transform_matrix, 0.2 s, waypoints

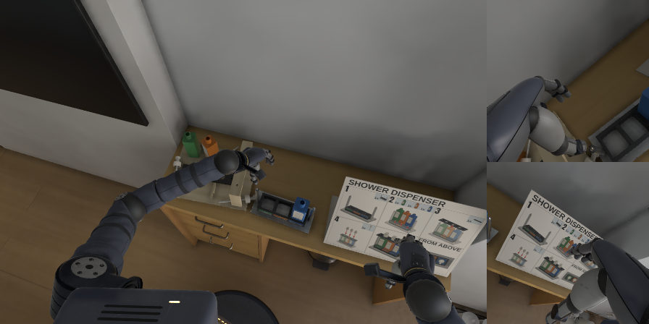R 430 -350 1143, 0 0 -100, 100 0 0, 96, tips 15 -12 123, 21 106 124, 4 106 125, -13 107 122, -28 104 102. L 592 84 1005, -3 -21 -98, -99 14 0, 76, tips 15 -2 124, 24 -92 125, 6 -92 126, -10 -40 66, -22 -39 60. Base. Camera 157 -108 1995, 40 24 -89, 42 -90 -6
right matrix: 0.000 1.000 0.000 0.430 1.000 0.000 0.000 -0.350 0.000 0.000 -1.000 1.143; gripper: 0.096; thumb: 0.015 -0.012 0.123; index: 0.021 0.106 0.124; middle: 0.004 0.106 0.125; ring: -0.013 0.107 0.122; little: -0.028 0.104 0.102
left matrix: -0.137 -0.990 -0.030 0.592 -0.968 0.140 -0.210 0.084 0.213 0.000 -0.977 1.005; gripper: 0.076; thumb: 0.015 -0.002 0.124; index: 0.024 -0.092 0.125; middle: 0.006 -0.092 0.126; ring: -0.010 -0.040 0.066; little: -0.022 -0.039 0.060
base: 0.000 0.000 0.000

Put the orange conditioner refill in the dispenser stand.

left matrix: -0.234 -0.972 -0.037 0.607 -0.960 0.237 -0.148 0.146 0.152 0.001 -0.988 1.006; middle: 0.006 -0.093 0.126; ring: -0.010 -0.041 0.065
base: 0.000 0.000 -0.001
